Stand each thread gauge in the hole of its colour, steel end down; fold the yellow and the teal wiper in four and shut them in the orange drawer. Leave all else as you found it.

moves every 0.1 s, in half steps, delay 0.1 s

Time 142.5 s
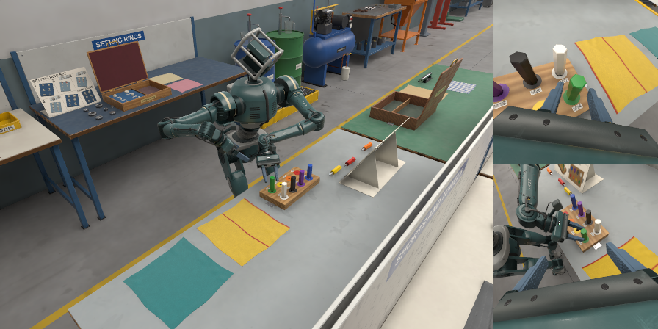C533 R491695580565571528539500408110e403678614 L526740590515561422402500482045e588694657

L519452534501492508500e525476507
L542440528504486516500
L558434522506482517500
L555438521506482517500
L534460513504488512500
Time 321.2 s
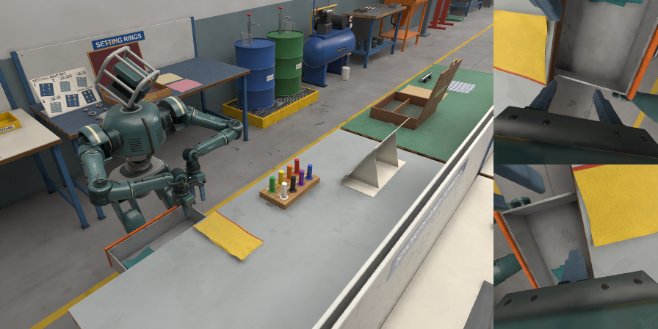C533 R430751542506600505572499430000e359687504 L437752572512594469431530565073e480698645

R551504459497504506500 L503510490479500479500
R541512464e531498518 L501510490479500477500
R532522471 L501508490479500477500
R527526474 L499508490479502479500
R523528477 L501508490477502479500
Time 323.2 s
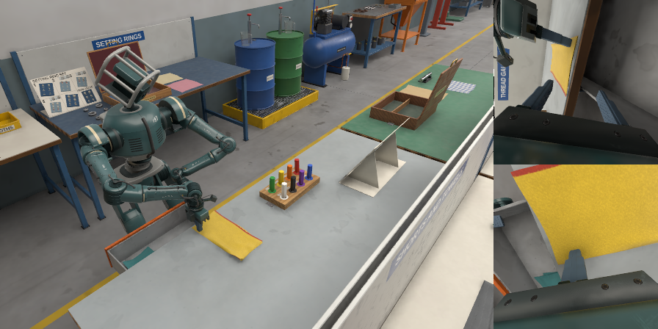C533 R442763531503600502570500429000e369692511 L438760565557537426473593526082e470718640

R478504503
R478504505
R477504505
R477504505
R478504503
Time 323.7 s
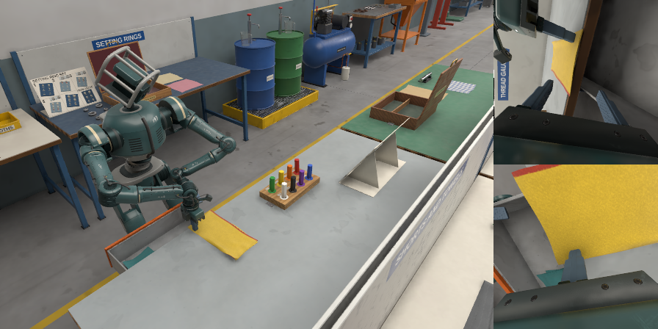C533 R437763532503600502570500429000e365692508 L438760565557537426473593526082e470718640

R478504503e487496492
R478504505e487494492
R478504505
R484504502
hold
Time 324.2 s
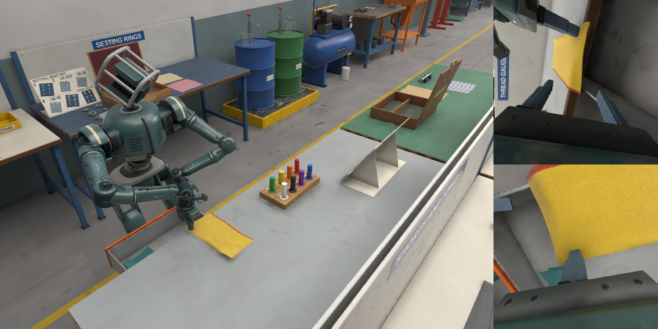C533 R432763533503600502570500429000e362691506 L438760565557537426473593526082e470718640

hold
hold
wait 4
R498486500
R498470500
R500458500
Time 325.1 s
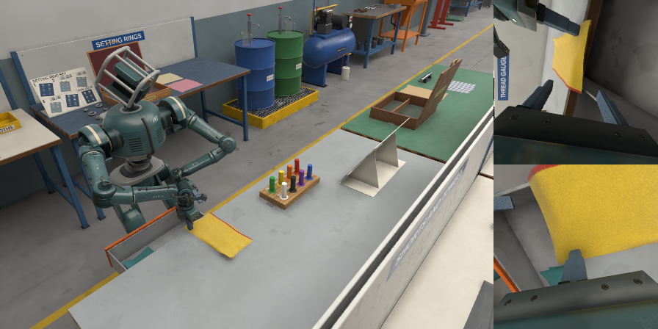C533 R431762533502600503570500429000e361691506 L438760565557537426473593526082e470718640

R498460500498500498540
R493474505491500491540
R486488512483498482540
R480496517479498477540
R480498515478498475540
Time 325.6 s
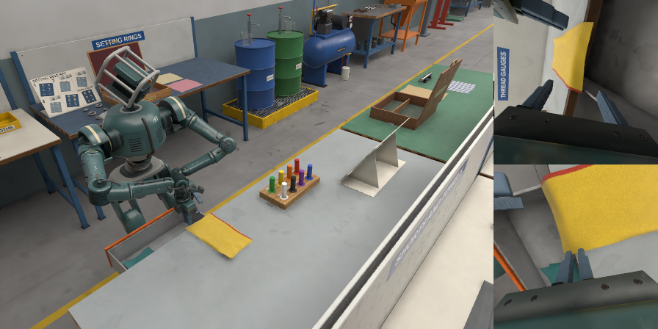C533 R430754534509600496570491430015e358687504 L438760565557537426473593526082e470718640

R480498517478496475540
R480496517479496477540
R480496517479498477535e487500496
R480496515479498477500e492500497
R482494515478498475500
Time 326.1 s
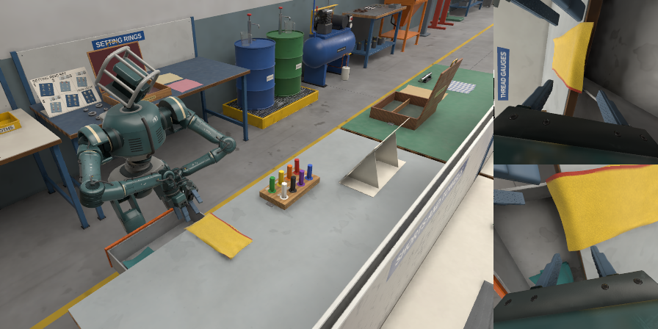C533 R425753538531592478567462436060e352687501 L438760565557537426473593526082e470718640

R482494517478496475500
R488502514479496477500 L500500500
R495512511479498477500
R501516510476498475500
R499516510476496475500
